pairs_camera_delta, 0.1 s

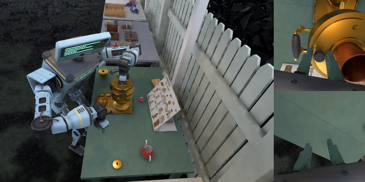R -244 266 1174, -10 74 66, 73 50 -45, 34. L -110 -40 1328, -9 74 67, 2 -67 74, 30. Base. Camera 1155, 9 -74 -67

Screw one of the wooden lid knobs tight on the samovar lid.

R: position x=+0 y=+0 z=+0 | L: position x=+0 y=+0 z=+0 rotation rx=+0.3 ry=-2.5 rz=-2.2 grip=-30 | base forward=+0 left=+0 turn_left=+0.0
